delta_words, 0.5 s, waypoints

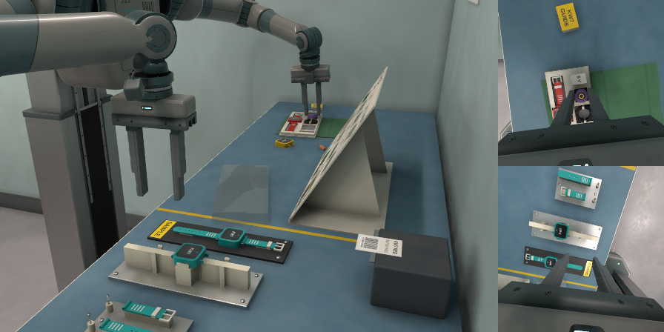R -155 335 721, 0 100 0, -97 0 24, 57. L 224 434 1585, 11 98 15, 97 -7 -24, 32. Base. Camera 472, 0 38 93, 100 1 0

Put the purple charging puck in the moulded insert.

R right 1 down 1 near 1 L down 4 away 1 tipaway 2 tipleft 1 close 32 B500500500
